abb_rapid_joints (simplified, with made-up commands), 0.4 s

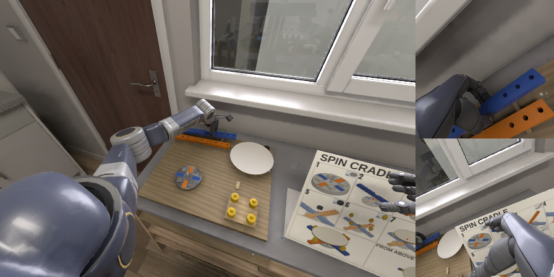R joints 82 71 -58 124 83 -72 79, 441 -204 338, 21 77 -60, 92 -36 -14, 96, tips 15 -12 123, 21 106 124, 4 106 125, -13 107 122, -28 104 102. L joints 38 72 -81 50 51 -52 33, 700 338 76, 0 0 -100, -97 -25 0, 24, tips 15 -27 124, 23 -66 125, 6 -66 125, -10 -42 56, -22 -41 51. Torso joints 637. Base. Head 29 43. Camera 107 40 644, 64 36 -68, 49 -87 0
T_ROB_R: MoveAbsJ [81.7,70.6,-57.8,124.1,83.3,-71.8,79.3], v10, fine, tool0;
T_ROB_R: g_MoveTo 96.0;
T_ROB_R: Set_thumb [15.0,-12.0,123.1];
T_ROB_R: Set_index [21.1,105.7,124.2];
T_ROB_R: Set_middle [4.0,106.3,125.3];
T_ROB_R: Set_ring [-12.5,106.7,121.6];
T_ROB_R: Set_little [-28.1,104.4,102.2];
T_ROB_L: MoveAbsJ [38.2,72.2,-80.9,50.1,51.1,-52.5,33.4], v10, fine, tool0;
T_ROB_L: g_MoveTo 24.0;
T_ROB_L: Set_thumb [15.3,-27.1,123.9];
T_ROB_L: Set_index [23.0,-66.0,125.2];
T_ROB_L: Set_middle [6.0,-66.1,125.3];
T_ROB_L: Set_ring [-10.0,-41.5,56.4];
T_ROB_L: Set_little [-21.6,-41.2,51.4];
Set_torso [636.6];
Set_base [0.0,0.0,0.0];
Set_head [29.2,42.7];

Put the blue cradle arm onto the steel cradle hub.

T_ROB_R: MoveAbsJ [81.6,70.6,-57.8,124.1,83.2,-71.7,79.3], v10, fine, tool0;
T_ROB_L: MoveAbsJ [54.0,70.1,-86.4,79.0,44.2,-61.6,45.7], v300, fine, tool0;
T_ROB_L: g_MoveTo 9.5;
T_ROB_L: Set_thumb [17.6,-57.0,112.0];
T_ROB_L: Set_index [21.3,-50.2,120.2];
T_ROB_L: Set_middle [5.4,-50.4,118.8];
T_ROB_L: Set_ring [-10.0,-43.5,55.4];
T_ROB_L: Set_little [-21.3,-41.4,51.1];
